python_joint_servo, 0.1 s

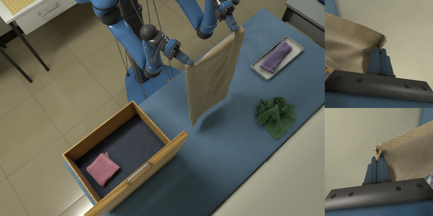R joints -2 54 128 13 -109 -85, 628 -147 1411, 93 25 -29, -30 0 -95, 5. L joints -4 54 128 12 -108 -85, 629 132 1412, 92 -26 -28, 29 0 96, 4. Torso joints 677. Base. Camera 1138 -634 2425, -37 23 -90, 64 77 -7
right.servo_j([-0.041, 0.940, 2.239, 0.225, -1.896, -1.481])
right.gripper.move(0.005)
left.servo_j([-0.071, 0.942, 2.229, 0.209, -1.886, -1.483])
left.gripper.move(0.004)
torso.move(0.677)
base.move(0.000, 0.000, 0.000)

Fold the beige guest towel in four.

right.servo_j([-0.041, 0.939, 2.242, 0.225, -1.895, -1.481])
right.gripper.move(0.004)
left.servo_j([-0.071, 0.941, 2.232, 0.208, -1.884, -1.484])
left.gripper.move(0.000)
